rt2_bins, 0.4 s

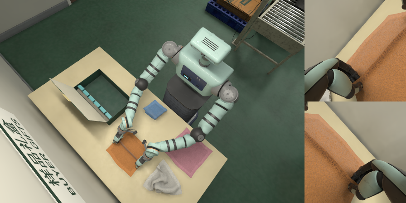R 683 -107 13, 1 0 -100, 100 -2 1, 4, tips 14 35 101, 17 50 104, 4 52 103. L 687 102 13, 1 0 -100, -100 2 -1, 5, tips 14 -34 102, 17 -51 104, 4 -52 103. Base. Camera 767 166 1257, -34 -23 -91, -69 72 7

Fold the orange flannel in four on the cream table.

0 128 128 127 128 128 128 224 127 123 130 128 131 129 128 129 128 128 128 127 128 128 128 224 127 131 129 128 126 129 128 128 128 128 128 128
